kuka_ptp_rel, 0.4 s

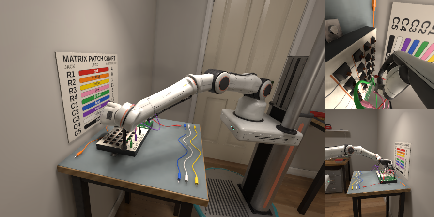R joints -31 77 36 140 -98 -110, 800 157 59, -13 -87 -48, 99 -15 2, 0, tips 23 54 155, 27 77 157, 9 64 89, -14 60 80, -31 59 73. Torso joints 516. Base. Camera 586 862 413, 0 -94 -34, -100 -3 9

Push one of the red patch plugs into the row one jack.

PTP_REL {A1 0.00, A2 0.44, A3 -0.31, A4 -0.04, A5 0.06, A6 0.08}
SET_thumb({thumb_x -0.8, thumb_y 1.9, thumb_z -0.8})
